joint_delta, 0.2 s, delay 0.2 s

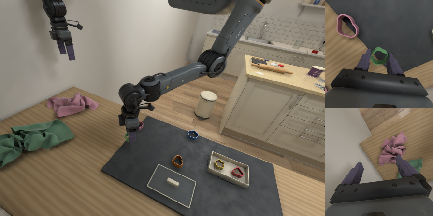R joints 73 64 -92 86 -73 -6 111, 465 -455 262, 0 0 -100, 0 100 0, 94. L joints 14 -6 -22 65 3 -80 -11, 473 66 65, 0 0 -100, 50 87 0, 46. Torso joints 703. Base. Camera 760 420 570, -65 -47 -60, -65 75 12

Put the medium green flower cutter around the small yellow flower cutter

L390558574682436439424490 B500500500
